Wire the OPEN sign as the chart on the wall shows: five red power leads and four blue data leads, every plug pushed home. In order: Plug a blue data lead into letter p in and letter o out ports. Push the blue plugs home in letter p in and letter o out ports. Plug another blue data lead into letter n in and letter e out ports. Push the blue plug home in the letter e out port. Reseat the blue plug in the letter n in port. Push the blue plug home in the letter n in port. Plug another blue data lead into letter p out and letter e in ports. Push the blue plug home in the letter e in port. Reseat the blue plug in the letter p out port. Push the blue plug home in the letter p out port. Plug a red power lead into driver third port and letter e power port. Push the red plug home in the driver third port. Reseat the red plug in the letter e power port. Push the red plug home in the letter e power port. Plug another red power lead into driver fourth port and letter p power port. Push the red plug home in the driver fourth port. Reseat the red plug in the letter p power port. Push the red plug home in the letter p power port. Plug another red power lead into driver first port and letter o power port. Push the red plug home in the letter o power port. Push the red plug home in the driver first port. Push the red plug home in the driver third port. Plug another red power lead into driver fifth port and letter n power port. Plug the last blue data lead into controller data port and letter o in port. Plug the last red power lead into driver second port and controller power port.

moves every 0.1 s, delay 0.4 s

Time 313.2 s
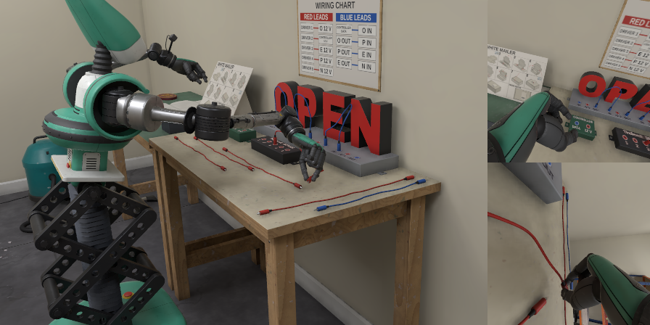C518 R544630617482580442591492460000t514536624i516557626m507544563r490542556l478542551e476581591 L450580778559571462446500416010t515471624i515435625m506457574r490460566l479461560e325569779

R492469521513504490500t501513496i501488496
R492470522513504491500t501508498i500492498
R492472524514505491500t501507498i500492498l500500501
R493473525514505490500m500500501r500500501e501492503
R494475527514504490500m500500502r500499501
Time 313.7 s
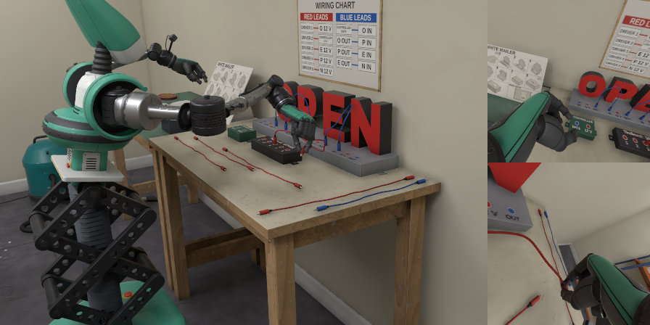C518 R540611627495594466586487450000t514535624i517557626m507545563r490543556l478542551e474574585 L450580778559571462446500416010t515471624i515435625m506457574r490460566l479461560e325569779

R494477528514504491500r500499501l501499501
R496480530514504491500
R497481532514504490500
R498483534514504490500
R500484536514504490500
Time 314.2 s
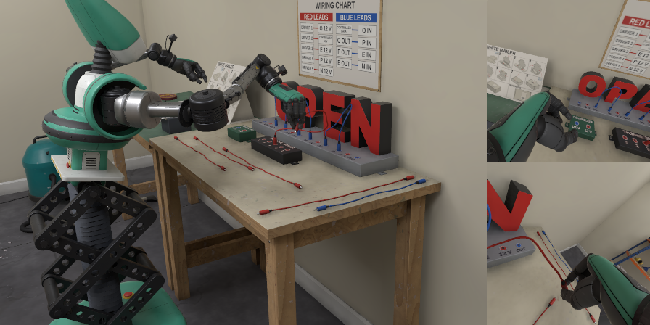C518 R537596642511599492578486440001t514535624i516557627m507545564r490542557l478542552e475571586 L450580778559571462446500416010t515471624i515435625m506457574r490460566l479461560e325568779

R502487538514504490500e506498521
R504490539514504490500e506498524
R506494541514504490500t501509497i502490496e505502526
R509498544514504490500t501510497i502489496m500500499e504504528
R512505544513504490500t501512496i502488495r500501499l500501499
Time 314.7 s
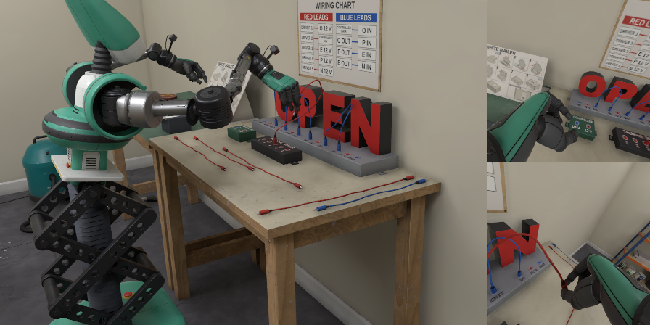C518 R537586661530594516571489430001t514535624i516557627m507545565r490542557l478541552e477571594 L450580778559571462446500416010t515471624i515435625m506457574r490460566l479461560e325568779

R515512543511504491500t501514495i502487495
R517521538510503493500t501515495i502486495m500500499
R516531532508502494500i503485495r500500499
R513539523506501495500
R510543515t502515495e498517510
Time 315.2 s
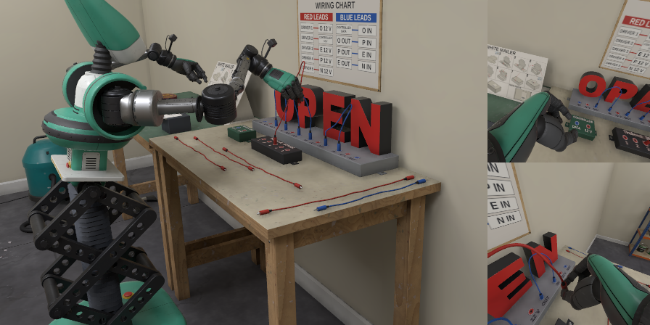C518 R543585685548581534563495423001t514535624i516557626m507545564r490543557l478541552e480572609 L450580778559571462446500416010t515471624i515435625m506457574r490460566l479461560e325568779

R506538508502500498500e498513505
R502529503
R501517500t503513496i501487495
R500509499t503508498i500491497
R500503499t503507498i500493497
